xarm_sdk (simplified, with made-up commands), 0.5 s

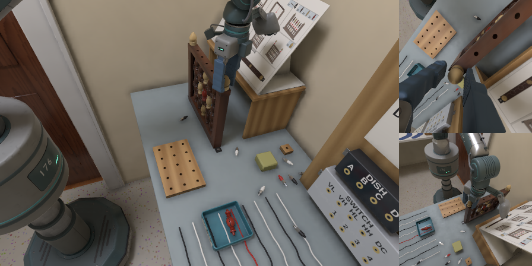R 724 145 291, 0 0 -100, 69 72 0, 40. Camera 591 -421 690, 6 67 -74, 100 -6 4
arm.set_servo_cartesian([724.2, 145.1, 291.5, -179.7, 0.1, 136.2])
arm.set_gripper_position(376)

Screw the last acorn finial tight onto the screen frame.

arm.set_servo_cartesian([706.6, 148.7, 292.3, -179.9, -0.4, 196.2])
